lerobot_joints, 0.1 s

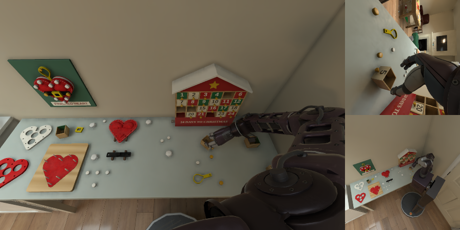R joints 35 72 -86 69 -15 48 3, 367 -371 858, 56 14 -82, -25 97 0, 60, tips 13 3 105, 20 76 105, 5 76 105, -8 34 55, -18 32 50. Torso joints 806. Base. Head -26 52. Camera 118 -37 1521, 56 -27 -79, -44 -90 0
{"j1.pos": 34.9, "j2.pos": 71.7, "j3.pos": -86.4, "j4.pos": 69.5, "j5.pos": -14.8, "j6.pos": 47.9, "j7.pos": 2.5, "grip.pos": 74, "thumb_x.pos": 12.6, "thumb_y.pos": 3.3, "thumb_z.pos": 104.8, "index_x.pos": 20.0, "index_y.pos": 75.5, "index_z.pos": 105.4, "middle_x.pos": 5.4, "middle_y.pos": 75.8, "middle_z.pos": 105.2, "ring_x.pos": -8.2, "ring_y.pos": 33.8, "ring_z.pos": 55.2, "little_x.pos": -17.9, "little_y.pos": 32.4, "little_z.pos": 49.7, "t1.pos": 806.5, "forward.pos": 0.0, "left.pos": 0.0, "turn_left.pos": 0.0, "pan.pos": -25.9, "tilt.pos": 51.7}

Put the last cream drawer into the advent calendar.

{"j1.pos": 34.6, "j2.pos": 70.8, "j3.pos": -86.4, "j4.pos": 68.0, "j5.pos": -14.7, "j6.pos": 48.5, "j7.pos": 2.0, "grip.pos": 74, "thumb_x.pos": 12.7, "thumb_y.pos": 3.0, "thumb_z.pos": 104.7, "index_x.pos": 20.1, "index_y.pos": 75.6, "index_z.pos": 104.7, "middle_x.pos": 5.4, "middle_y.pos": 75.9, "middle_z.pos": 105.3, "ring_x.pos": -8.3, "ring_y.pos": 33.6, "ring_z.pos": 55.3, "little_x.pos": -17.5, "little_y.pos": 32.5, "little_z.pos": 48.9, "t1.pos": 806.4, "forward.pos": 0.1, "left.pos": 0.0, "turn_left.pos": 0.0, "pan.pos": -25.7, "tilt.pos": 51.6}
